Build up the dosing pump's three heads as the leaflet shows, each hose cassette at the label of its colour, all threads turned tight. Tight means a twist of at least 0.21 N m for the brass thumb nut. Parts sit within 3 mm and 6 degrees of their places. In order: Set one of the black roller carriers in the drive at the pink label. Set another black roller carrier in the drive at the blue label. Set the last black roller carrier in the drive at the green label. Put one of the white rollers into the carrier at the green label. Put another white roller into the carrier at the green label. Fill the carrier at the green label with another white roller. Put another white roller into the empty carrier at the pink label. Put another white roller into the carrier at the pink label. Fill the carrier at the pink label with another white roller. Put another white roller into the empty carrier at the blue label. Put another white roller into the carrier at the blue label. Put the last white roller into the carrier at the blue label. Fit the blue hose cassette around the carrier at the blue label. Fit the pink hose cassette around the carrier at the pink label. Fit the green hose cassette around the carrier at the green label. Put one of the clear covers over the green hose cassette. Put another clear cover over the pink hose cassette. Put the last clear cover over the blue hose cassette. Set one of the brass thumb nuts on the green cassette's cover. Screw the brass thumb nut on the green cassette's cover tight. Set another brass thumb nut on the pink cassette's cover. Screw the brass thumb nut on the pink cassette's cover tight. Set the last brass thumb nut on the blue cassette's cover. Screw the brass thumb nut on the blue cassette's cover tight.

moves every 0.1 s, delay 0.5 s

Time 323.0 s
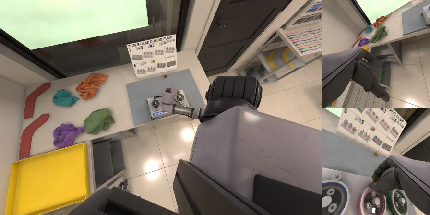C570 R510703351499600500512500599014t518533623i521558624m505565626r488543556l472540551e582643290 L461675193500600500578500437096t515512623i526395624m505394625r484394622l460398603e558635160

Rt500499500i500499500m500499500
Ri500501500m500501500
hold
Rt500500499i500500499m500500499
Rt499500500i500498499
Rt499496500i500501499m500504500
R503501500t497491500i501507500m500507500r500498505l500499504
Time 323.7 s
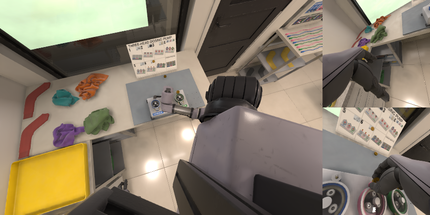C570 R510703351499600500512500599017t518531624i522560625m505567627r488543556l472540551e581644290 L461675193500600500578500437096t515512623i526395624m505394625r484394622l460398603e558635160

Rt496490500i501510500r500497506
Rt497494500i501509500r500498507l500499505
Rt499499500i500503500r500499505l500499504
Rm500500499r500500504l500499504
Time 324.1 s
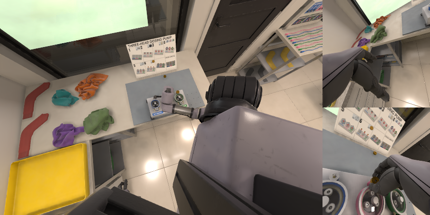C570 R511703351500600500513500599022t519529624i522564625m505567626r488543556l472540551e581644290 L462675193500600500578500437096t515512623i526395624m505394625r484394622l460398603e558635160

Rm500499500
hold
hold
hold
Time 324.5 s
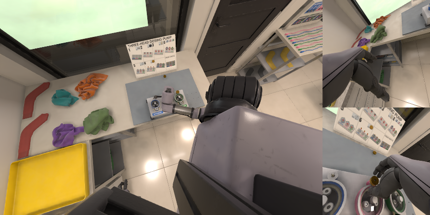C570 R512703351500600500513500599039t515520624i523574625m505574626r489540563l473539556e581643290 L462675193500600500578500437096t515512623i526395624m505394625r484394622l460398603e558635160

R500500500500493500500t500502501i500498501m500498500
R500500500500479500500t500504500i500499500m500497499
R501500500500469500500t499500500m500499500
R501500500500465501500t499500500i500499500
R500499500500473501500
R500499500500486501500
